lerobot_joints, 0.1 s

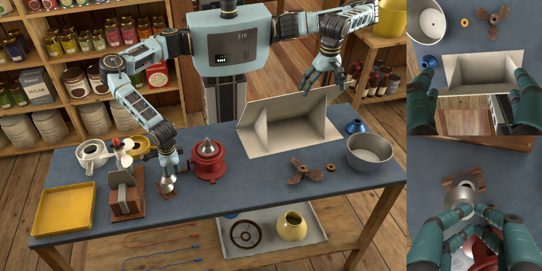R joints 100 56 -117 94 -81 78 28, 462 -308 914, -15 -1 -99, -98 -11 15, 0, tips 18 -9 130, 19 7 130, -19 6 130, -19 -6 130. L joints 124 67 -102 119 -69 101 -37, 387 256 1131, 0 0 -100, 0 -100 0, 112, tips 19 66 131, 19 -66 131, -19 -66 131, -19 66 131. Torso joints 726. Base. Camera 1227 -234 1783, -73 5 -68, 14 99 -8
{"right_j1.pos": 99.6, "right_j2.pos": 56.3, "right_j3.pos": -116.8, "right_j4.pos": 94.0, "right_j5.pos": -81.2, "right_j6.pos": 78.4, "right_j7.pos": 28.2, "right_grip.pos": 0, "right_thumb_x.pos": 18.3, "right_thumb_y.pos": -9.5, "right_thumb_z.pos": 130.1, "right_index_x.pos": 18.6, "right_index_y.pos": 7.2, "right_index_z.pos": 130.2, "right_middle_x.pos": -18.6, "right_middle_y.pos": 6.0, "right_middle_z.pos": 130.1, "right_ring_x.pos": -18.6, "right_ring_y.pos": -5.7, "right_ring_z.pos": 130.1, "left_j1.pos": 124.1, "left_j2.pos": 66.8, "left_j3.pos": -101.5, "left_j4.pos": 118.9, "left_j5.pos": -68.7, "left_j6.pos": 101.0, "left_j7.pos": -37.1, "left_grip.pos": 100, "left_thumb_x.pos": 18.6, "left_thumb_y.pos": 66.1, "left_thumb_z.pos": 131.0, "left_index_x.pos": 18.6, "left_index_y.pos": -66.1, "left_index_z.pos": 131.0, "left_middle_x.pos": -18.6, "left_middle_y.pos": -66.1, "left_middle_z.pos": 131.0, "left_ring_x.pos": -18.6, "left_ring_y.pos": 66.1, "left_ring_z.pos": 131.0, "t1.pos": 726.4, "forward.pos": 0.0, "left.pos": 0.0, "turn_left.pos": 0.0}

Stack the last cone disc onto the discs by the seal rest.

{"right_j1.pos": 98.5, "right_j2.pos": 58.2, "right_j3.pos": -117.6, "right_j4.pos": 93.4, "right_j5.pos": -82.4, "right_j6.pos": 77.6, "right_j7.pos": 26.0, "right_grip.pos": 0, "right_thumb_x.pos": 18.3, "right_thumb_y.pos": -3.8, "right_thumb_z.pos": 127.9, "right_index_x.pos": 18.6, "right_index_y.pos": -1.4, "right_index_z.pos": 126.2, "right_middle_x.pos": -18.6, "right_middle_y.pos": -3.5, "right_middle_z.pos": 125.4, "right_ring_x.pos": -18.6, "right_ring_y.pos": 3.0, "right_ring_z.pos": 126.0, "left_j1.pos": 124.1, "left_j2.pos": 66.8, "left_j3.pos": -101.6, "left_j4.pos": 119.0, "left_j5.pos": -68.7, "left_j6.pos": 101.0, "left_j7.pos": -37.1, "left_grip.pos": 100, "left_thumb_x.pos": 18.6, "left_thumb_y.pos": 66.1, "left_thumb_z.pos": 131.0, "left_index_x.pos": 18.6, "left_index_y.pos": -66.1, "left_index_z.pos": 131.0, "left_middle_x.pos": -18.6, "left_middle_y.pos": -66.1, "left_middle_z.pos": 131.0, "left_ring_x.pos": -18.6, "left_ring_y.pos": 66.2, "left_ring_z.pos": 131.0, "t1.pos": 726.5, "forward.pos": 0.2, "left.pos": 0.0, "turn_left.pos": 0.0}
